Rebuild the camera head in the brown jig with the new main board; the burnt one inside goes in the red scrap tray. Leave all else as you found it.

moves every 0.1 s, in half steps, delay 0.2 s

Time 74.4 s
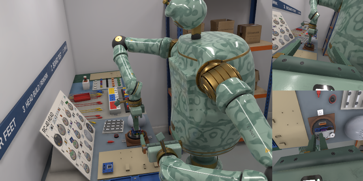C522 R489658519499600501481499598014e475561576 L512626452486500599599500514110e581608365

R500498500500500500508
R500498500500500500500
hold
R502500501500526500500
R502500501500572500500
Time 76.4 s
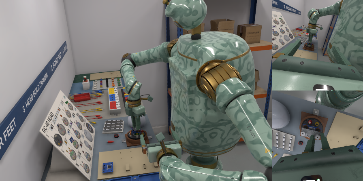C522 R490658518501600500538500407022e486593590 L512626452486500599599500514110e581608365

R498500499500622500500
R500500500500620500500e514526501
R500500500500620500500e506512499
R500500500500622500500e501504498
R500500497500622500500e501504498
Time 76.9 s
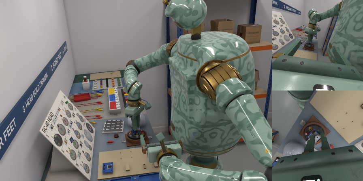C522 R490658518501600499435500424022e490600591 L512626452486500599599500514110e581608365

R500498500500622500500
R500498500500622500500
R500500500500596500500
R500500500502548501500
hold
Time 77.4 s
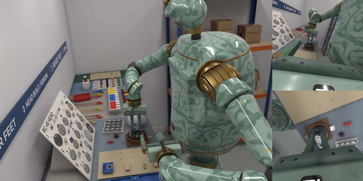C522 R490658518500600499402501521022e493606591 L512626452486500599599500514110e581608365

R500500500500500500500
hold
hold
hold
R500500500500500500488
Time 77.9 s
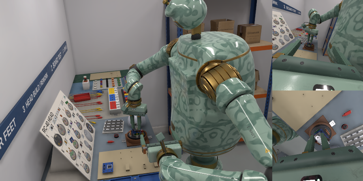C522 R490658518500600500405500533022e493606591 L512626452486500599599500514110e581608365

hold
hold
hold
R502498501499492502500
R501500498500452500500
R501502498500408500500
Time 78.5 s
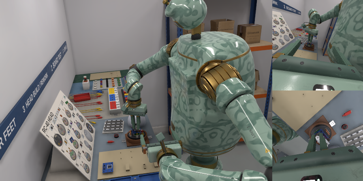C522 R490658518500600500405500532014e493606591 L512626452486500599599500514110e581608365

R501502498500384500500
R502502501500380500500
R502502501502378501500
R503502503502378501500e475456495
R503502503500378500500
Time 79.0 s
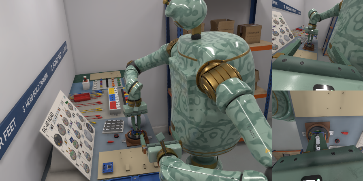C522 R490658518501600499414500449014e488598591 L512626452486500599599500514110e581608365

R503502503501378498500
R500502503501378498500
R500502503500378500500
R500502503500378500500
R500502503500378500500e481454485
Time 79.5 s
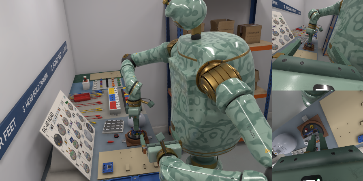C522 R490658518501600500506500400014e483587589 L512626452486500599599500514110e581608365

R500502503502378501500
R500502503502378501500
R499500502501378498500
R499500502501378498500
R499500502500378500500
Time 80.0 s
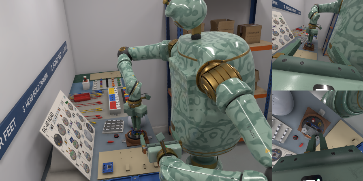C522 R490658519500600501591500459014e479576585 L512626452486500599599500514110e581608365

R499500502500378500500
R498500499503380500500
R498500499503378500500e486452463
R498500499500378500500
R498500499500378500500e495474481
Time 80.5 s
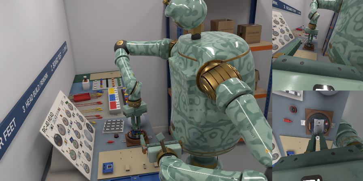C522 R489658519500600502578499562014e475565578 L512626452486500599599500514110e581608365

R500498500500380500500e499492494
R500498500501386498500e500496497
R498496499500426500500e502500501
R501494498e502506507
Re502508507
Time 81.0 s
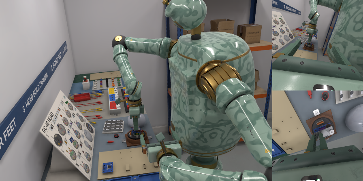C522 R489658519499600501483499599014e475561576 L512626452486500599599500514110e581608365

R500498500
hold
hold
R500490500
R497480500500504500500
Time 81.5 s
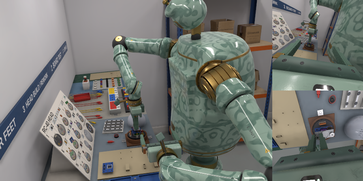C522 R489657519499600501481499598014e475562577 L512626452486500599599500514110e581608365

R488472498500526500500
R479470494500554500500
R468480492500578500500
R462494490500590500500
R459506490500596500500
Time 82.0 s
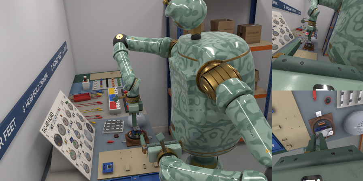C522 R486652518499600501507499600014e476560579 L512626452486500599599500514110e581608365

R460512489500596500500
R460516489499594502500
R462520490499594502500
R461526491499596502500
R459530490500596503500
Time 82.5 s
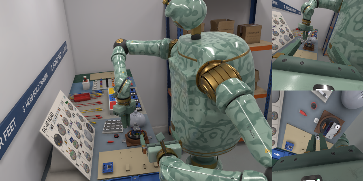C522 R476654515500600502580499560014e476569580 L512626452486500599599500514110e581608365

R459534490500596503500
R462540490499594502500
R464556491499592502500
R465568492500584500500
R478568495500556500500
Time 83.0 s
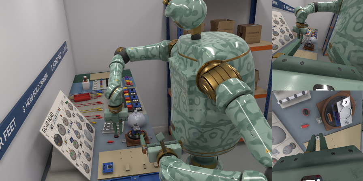C522 R465663512501600502598499479014e476582577 L512626452486500599599500514110e581608364

R491556498499526502500
R498536499
R500518500
hold
hold
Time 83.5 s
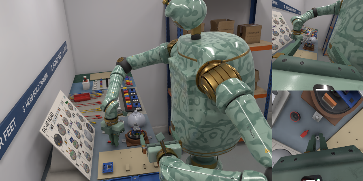C522 R461677511501600501585499447014e477592575 L512626452486500599599500514110e581608364

hold
R500498500500500500510
hold
hold
hold
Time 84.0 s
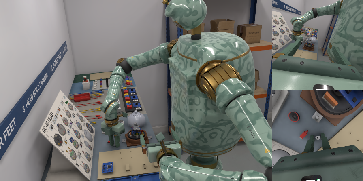C522 R461678511501600501585500447024e477592575 L512626452486500599599500514110e581608365

R500492500
R500480500
R506462505500514500500
R520442514500538500500
R534434522500566500500
R543440530500588500500
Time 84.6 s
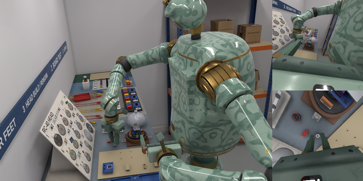C522 R463670512501600501578500437024e478588578 L512626452486500599599500514110e581608365

R549450535500602500500
R551458536500606500500
R552464534500606500500
R552470534501606498500
R551474536501606498500
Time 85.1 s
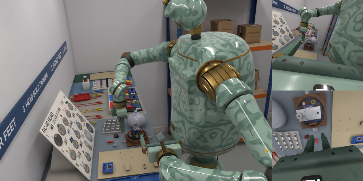C522 R475657521501600500502500400024e485588592 L512626452486500599599500514110e581608365

R551480536500606500500
R546492532500596500500
R540506527500582500500e531516528
R526512519501558498500e522512518
R514510509e511506509
